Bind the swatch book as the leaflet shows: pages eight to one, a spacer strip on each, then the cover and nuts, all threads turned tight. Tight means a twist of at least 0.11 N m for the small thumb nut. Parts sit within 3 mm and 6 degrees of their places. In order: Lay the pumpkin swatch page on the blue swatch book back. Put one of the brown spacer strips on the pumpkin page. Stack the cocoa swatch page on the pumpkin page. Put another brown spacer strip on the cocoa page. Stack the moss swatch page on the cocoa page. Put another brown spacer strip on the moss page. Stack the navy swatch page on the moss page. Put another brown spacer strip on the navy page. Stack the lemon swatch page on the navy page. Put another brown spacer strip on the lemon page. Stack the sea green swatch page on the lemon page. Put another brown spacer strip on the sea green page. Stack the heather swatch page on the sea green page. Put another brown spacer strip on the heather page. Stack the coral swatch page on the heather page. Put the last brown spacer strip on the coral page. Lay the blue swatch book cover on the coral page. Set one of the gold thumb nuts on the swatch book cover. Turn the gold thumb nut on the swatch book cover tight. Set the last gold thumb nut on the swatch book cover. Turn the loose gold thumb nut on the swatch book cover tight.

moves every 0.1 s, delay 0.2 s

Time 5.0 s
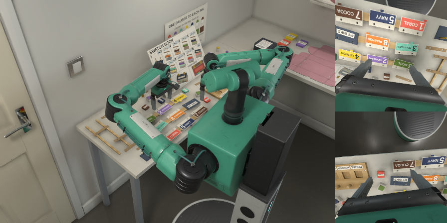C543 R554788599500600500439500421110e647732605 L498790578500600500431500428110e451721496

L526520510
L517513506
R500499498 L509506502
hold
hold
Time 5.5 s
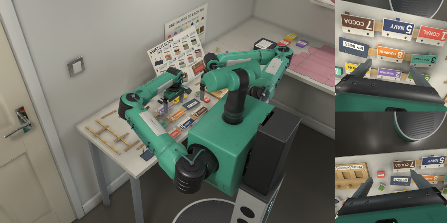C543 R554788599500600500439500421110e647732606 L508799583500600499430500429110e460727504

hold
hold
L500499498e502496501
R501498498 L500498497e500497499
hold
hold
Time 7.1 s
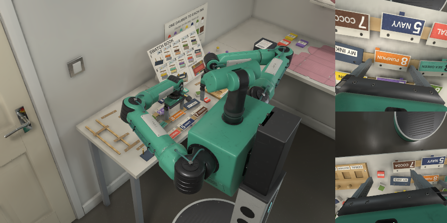C543 R554788599500600500439500421110e647732605 L508812583500600500429500429110e461734505

L501500499500500500487
hold
hold
hold
L500494499501500500497
L500485499
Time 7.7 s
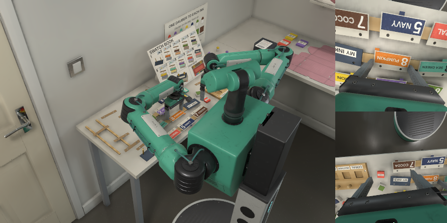C543 R554788598500600500439500421110e647732605 L508812583500600500429500429099e461734505

L499472497
L499460493
L494461481
L488475464
L483487452500499499500
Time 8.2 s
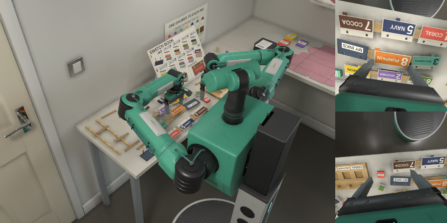C543 R554788599500600500439500421110e647732605 L506796577499600501429500429099e457725501

L482492448
L482494448e469489465
L483496448e472489464
L483500448
L482502448499499500500
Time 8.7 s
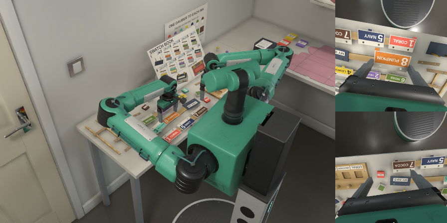C543 R554788598500600500439500421110e647732605 L496792550500600501430501429099e439717481

L481505447
L482508448
L483509449e481500458
L484509451
L486508458
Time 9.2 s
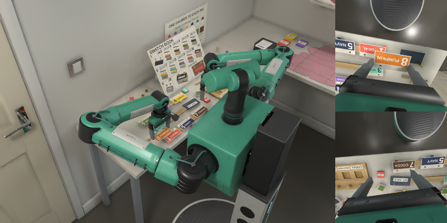C543 R554788598500600500439500421110e647733605 L486796522500600501430501428099e426717458

L490506469
R500499499 L494504481
L498501492
hold
hold
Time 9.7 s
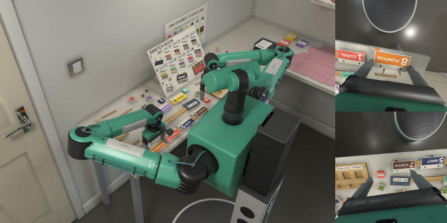C543 R554788598500600500439500421110e647733605 L482798511500600500430500428099e421718445

hold
L494500501
L489501504
L486502506
L485502507
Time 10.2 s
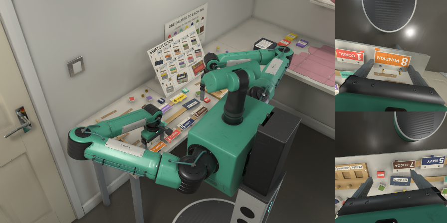C543 R554788598500600500439500421110e647733605 L480799512500600500431500428099e421719444

L488502506
L491502504
L495503501
L499503499
L500504499
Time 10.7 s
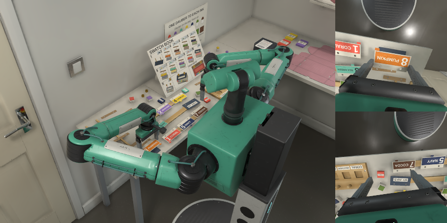C543 R554788598500600500439500421110e647733605 L474800515500600500430500428099e420720443

L500506499
L500510499e500502503
L501513499
L501514499
L500515498
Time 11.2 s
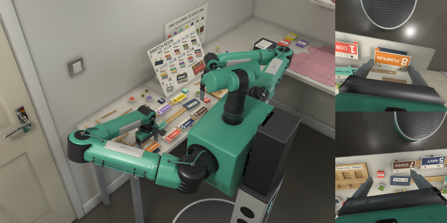C543 R554788598500600500439500421110e647732605 L474806516500600500431500428099e420722444

L500515498
L500514499
L501508499
hold
hold
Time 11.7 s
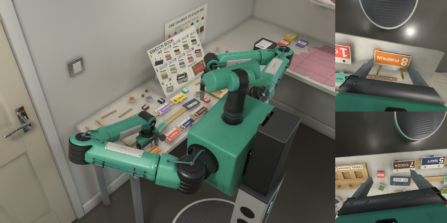C543 R554788598500600500439500421110e647732605 L474813515500600500430500428099e420727445

hold
L500499499500500500507
hold
hold
hold
L500495499
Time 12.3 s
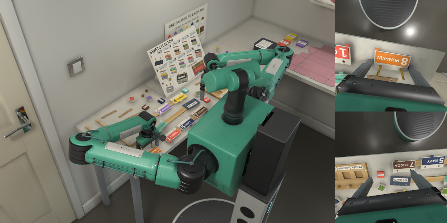C543 R554788598500600500439500421110e647732605 L474813515500600500430500428106e420727446

L500486499
L499474500500499500500
L499462501500498500500
L494468510500498500500
L487488526500498500500e503494512
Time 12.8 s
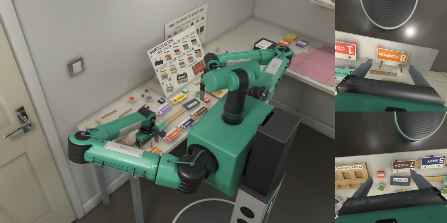C543 R554788598500600500439500421110e647732605 L474800517500600500432500427106e420721444

L483503531500498500500e505502520
L486507525500498500500
L492505514
L497501504
hold
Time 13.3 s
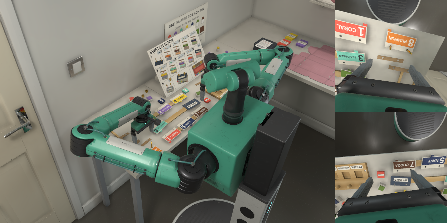C543 R554788599500600500439500421110e647732605 L467801529500600500434500425106e422721450

hold
hold
hold
L501508498
L502516498500501500500
L502520498
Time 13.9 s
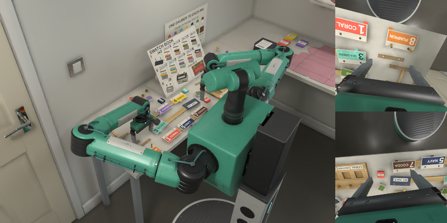C543 R554788598500600500439500421110e647732605 L467802529500600500434500425106e422722451

L501521498
L500519498
L500515499
L500509499
hold
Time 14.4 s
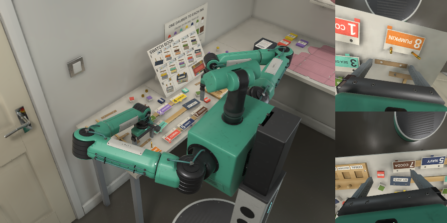C543 R554788598500600500439500421110e647732605 L468814529500600500433500425106e422728452

L500500499
hold
R499500498 L500500499501500500490
R494504495500501500500
R488510490500502500500
R481516485500504499500
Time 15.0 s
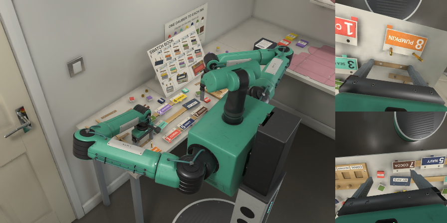C543 R552790597500600500438500422110e646732606 L468814529499600500434500425099e422728453

R477520481500505500500
R479518483500505500500
R485513488500504500500 L500499499
R493506493 L501492499
L501483499
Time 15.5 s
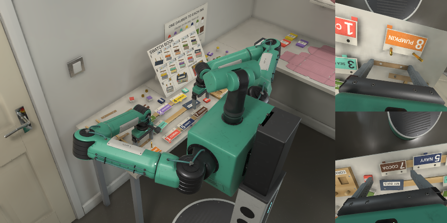C543 R542798590501600500432501427110e630725613 L468814529500600500434500425099e422728453

L501471499500501500500
L501464496500502500500e501480495
L504470486500502500500e499481488
L508482476500502500500e497488483
L508494476e497497486
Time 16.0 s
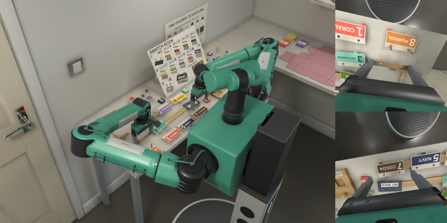C543 R542799590500600500432500427110e630725614 L469800526500600501432500427099e422720449

L507500482e498499491
L504503489499501500500
R500499499 L501501496
hold
hold
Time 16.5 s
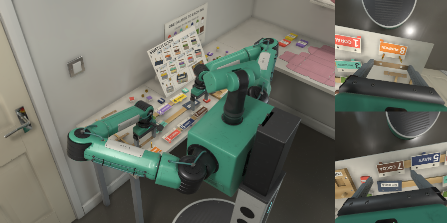C543 R542799590500600500432500427110e630726614 L471799519500600500430500428099e421719444

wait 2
L502500497
L504501495501499499500
R500499499 L505501494
L504501494
L502502496
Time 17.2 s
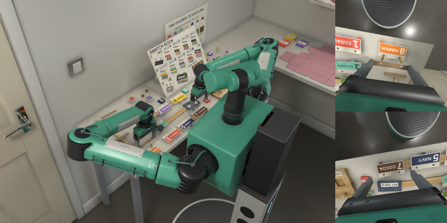C543 R542799590500600500432500427110e630725614 L472800517500600501431501428099e421719443

L501504498
L500505499
R500500499 L500506499
R499507500 L500509499
R498515502 L500512499
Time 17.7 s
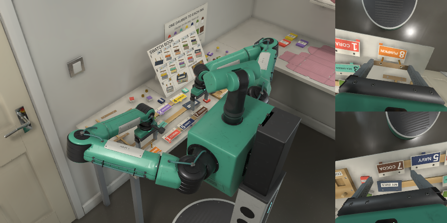C543 R542799590500600500432500427110e630725614 L473802516501600500431501428099e420721443

R498519502e493510503 L500514499
R499519501e495510503 L500514499
R500518500e496505503 L501514499
R500515499 L501513499
R500509499 L500508499
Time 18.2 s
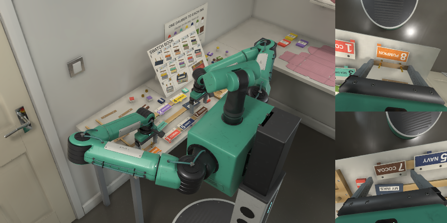C543 R541809591500600500432500427110e627729615 L473810517501600500431501428099e420725445

hold
R500499499
hold
R500499499500501500487 L500499499500500500510
L500499499500500500507
hold
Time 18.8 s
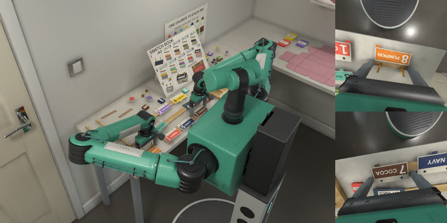C543 R541811591500600500432500427110e627729615 L473812517501600501431501428099e420726445

hold
hold
hold
R500497499 L501498498
R500490499 L501489498
